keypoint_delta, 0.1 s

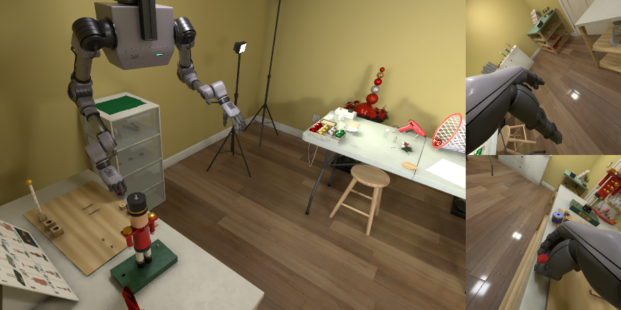R -476 879 1067, 9 99 10, 76 0 -65, 19, tips 15 29 124, 22 61 125, 5 64 126, -11 40 60, -27 38 55. L 41 659 1387, 15 99 1, -64 9 76, 96, tips 15 12 123, 26 -105 124, 5 -106 125, -16 -106 122, -40 -102 103. Base. Camera 898, 4 51 86, 100 -7 0

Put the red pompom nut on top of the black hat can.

R500499500511500490489500510t501514496i499493498m500491497r500501497l500501498 B500500500
